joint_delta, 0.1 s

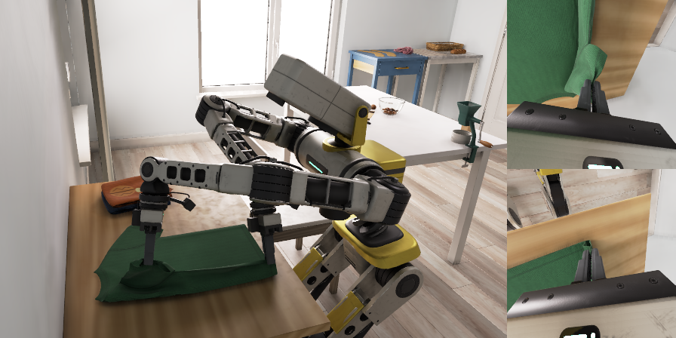R joints 110 11 -110 122 -90 43 -68, 275 90 47, 0 43 -90, 1 90 43, 4. L joints 107 1 -113 56 -85 90 -140, 578 74 103, 20 35 -91, 16 91 38, 5. Torso joints 226. Base. Camera 659 933 710, -33 -85 -41, -94 35 3

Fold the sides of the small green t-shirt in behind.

R506468512471534527490496 L504525507491517518501502 B500500500
